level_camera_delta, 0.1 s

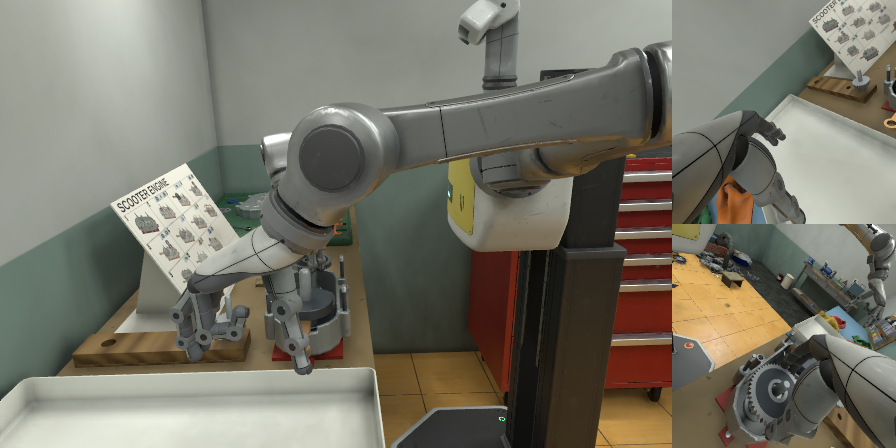R -69 346 892, 1 100 0, 34 -1 -94, 77, tips 11 2 134, 26 96 136, 7 96 135, -11 47 60. L -97 260 417, -1 100 0, 97 1 -26, 101, tips 9 7 134, 25 -110 136, 7 -109 135, -11 -43 71. Base. Camera 1243, -1 30 96, 100 4 0

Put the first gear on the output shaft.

R500505500500500500485t499532497i498483500m500485498r500499500 L500500500t500500500i500500500m500500500r500500500 B500500500
